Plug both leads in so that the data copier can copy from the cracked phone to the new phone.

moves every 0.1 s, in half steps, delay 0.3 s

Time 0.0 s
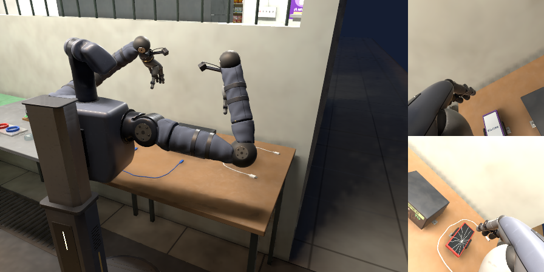C525 R532588518500600500527500596096t515488623i521606624m504606625r487607622l472604602e539606454 L450585593500600500473500404096t515512623i521394624m504394625r487393622l472396602e375577585

hold
R500496500 L500496500
R500490500e500490500 L500490500e500490500
R498478500e500478500 L500478500e500478500
R498468500e500468500 L498468500e498468500
R498460500e500462500 L498460500e500462500
R500452500e500454502 L498452500e502456498
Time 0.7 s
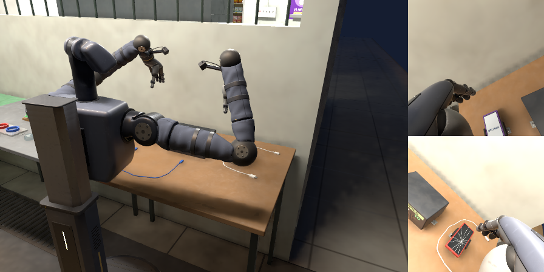C525 R532586518500600500527500596096t515488623i521606624m504606625r487607622l472604602e539605454 L450583593500600500472500404096t515512623i521394624m504394625r487393622l472396602e375576585

R500452500e500454502 L500454500e502456498
R500456500e500456500 L500456498e500458500
R500458500e500458498 L500458498e500458500
R500460500e500460500 L500460500e500460500
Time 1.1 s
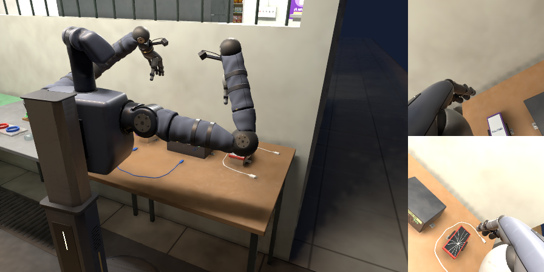C525 R532577518500600500527500596096t515488623i521606624m504606625r487607622l472604602e540597454 L450573593500600500473500404096t515512623i521394624m504394625r487393622l472396602e375567585

R498462500e500464500 L500462500e500462500
R498460500e500460500 L500460500e500460500
R500462500e500462500 L498462500e500460500
R500462498e500464500 L498462500e500462500
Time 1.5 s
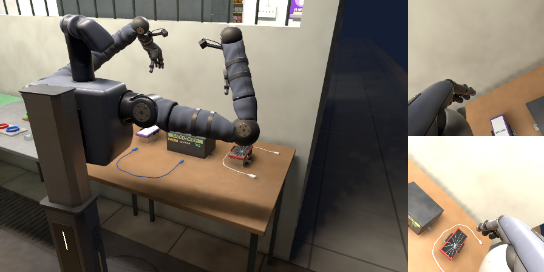C525 R532568518500600500527500596096t515488623i521606624m504606625r487607622l472604602e540587454 L450564593500600500473500404096t515512623i521394624m504394625r487393622l472396602e375558584

R500464498e500464500 L500464500e500464500
R500464500e500464500 L500464500e500464500
R500464500e500464500 L500464500e500464500
R498462500e500462500 L500462500e500462500
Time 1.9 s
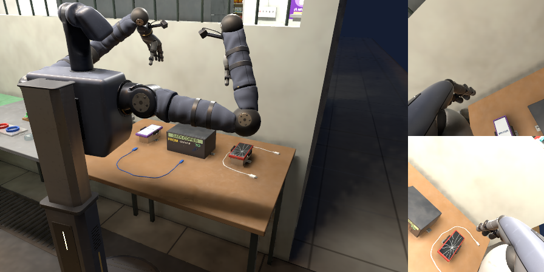C525 R532559518500600500527500596096t515488623i521606624m504606625r487607622l472604602e540579454 L450556593500600500473500404096t515512623i521394624m504394625r487393622l472396602e375549584

R498460500e500460500 L498460500e500462500
R500462500e500462500 L498462500e500464500
R500464500e500464500 L500464500e500466500
R500466500e500466500 L500466500e500464500
